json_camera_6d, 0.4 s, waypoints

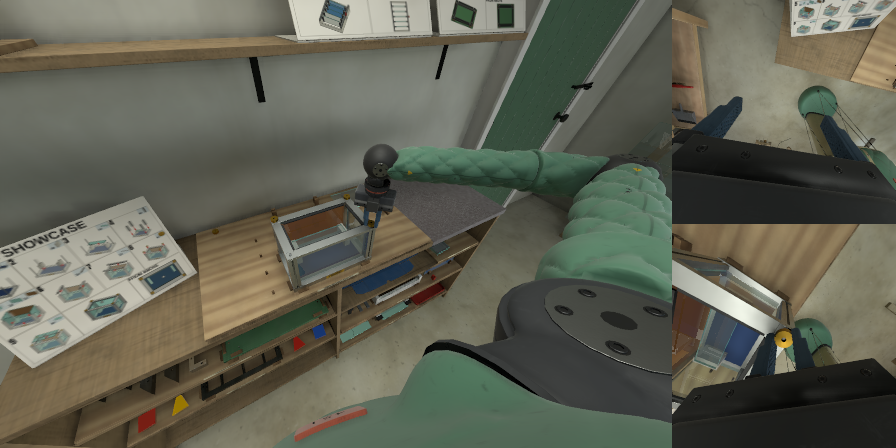R 112 -6 710, 0 73 69, 95 21 -22, 22. L -734 46 95, 0 73 69, 89 -31 33, 110. Base. Head -27 43. Camera 1535, 0 -72 -69
{"right": {"position": [0.112, -0.006, 0.710], "rotation": [0.301, -0.655, 0.693, 0.954, 0.210, -0.216], "gripper": 0.022}, "left": {"position": [-0.734, 0.046, 0.095], "rotation": [-0.453, -0.614, 0.647, 0.892, -0.311, 0.329], "gripper": 0.110}, "base": [0.000, 0.000, 0.000], "head": [-0.470, 0.756]}

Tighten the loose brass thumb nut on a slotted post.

{"right": {"position": [0.112, -0.006, 0.711], "rotation": [0.928, -0.254, 0.272, 0.372, 0.640, -0.672], "gripper": 0.000}, "left": {"position": [-0.734, 0.046, 0.095], "rotation": [-0.453, -0.613, 0.647, 0.892, -0.311, 0.328], "gripper": 0.110}, "base": [0.000, 0.000, 0.000], "head": [-0.467, 0.755]}
